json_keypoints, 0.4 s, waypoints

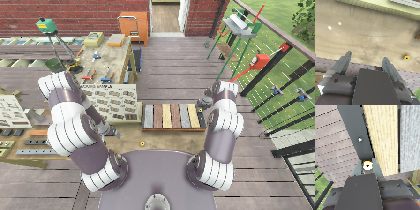R 523 -356 79, 1 0 -100, 8 100 0, 29. L 285 314 115, 1 0 -100, 1 -100 0, 94. Base. Head 0 55. Camera 17 -1 880, 57 0 -82, 0 -100 0
{"right": {"points": [522.1, -356.2, 199.1, 520.7, -380.5, 79.1, 524.7, -331.7, 79.1]}, "left": {"points": [283.9, 314.1, 234.9, 285.1, 257.3, 114.9, 284.4, 371.2, 115.0]}, "base": [0.0, 0.0, 0.000], "head": [0.000, 0.958]}

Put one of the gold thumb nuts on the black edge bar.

{"right": {"points": [522.0, -356.3, 201.2, 520.1, -388.1, 81.1, 525.3, -324.4, 81.2]}, "left": {"points": [283.4, 314.5, 234.9, 284.7, 257.4, 114.9, 283.9, 371.4, 114.9]}, "base": [-0.1, 0.0, 0.000], "head": [-0.001, 0.958]}
